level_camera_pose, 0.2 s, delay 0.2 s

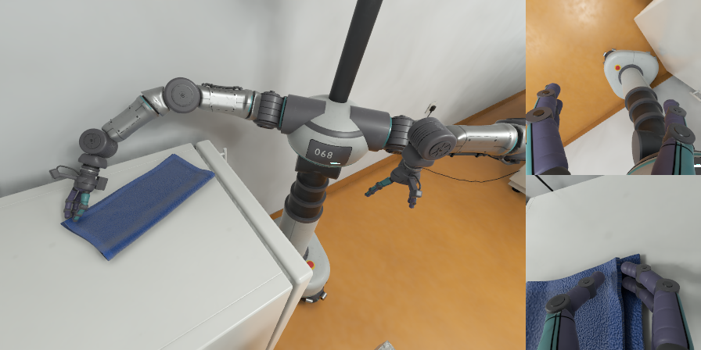R -381 513 349, -20 61 -77, -77 39 51, 14, tips 0 -13 96, 8 12 97, -8 12 97. L 339 431 389, 0 100 0, -98 0 20, 83, tips 0 50 96, 8 -49 97, -8 -49 97. Camera 537, 7 70 71, 100 -9 0
R405628337480561423423539551014t500500500i500500500m500500500 L585608347500600500402500520083t500500500i500500500m500500500

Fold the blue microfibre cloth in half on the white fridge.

R403626338480561423423539551020t500496500i500504500m500504500
